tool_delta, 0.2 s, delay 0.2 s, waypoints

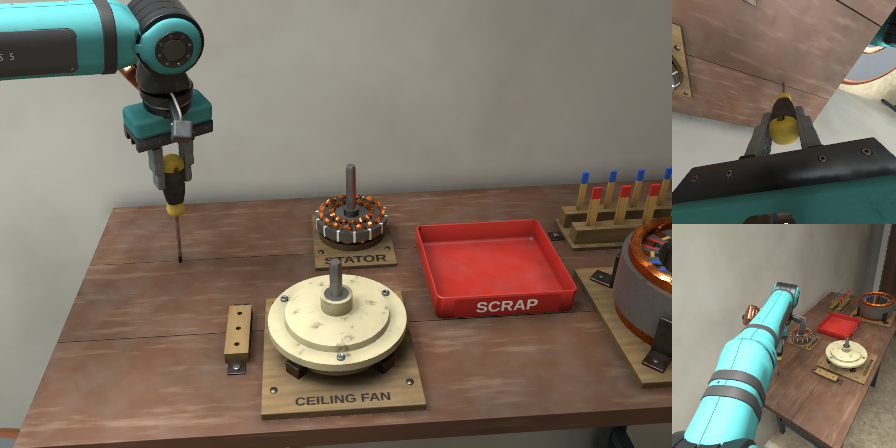R -251 469 883, -13 98 16, -81 -1 -59, 31. Camera 639, -1 53 84, 100 3 0

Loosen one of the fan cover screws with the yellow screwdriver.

R505498471500501516491
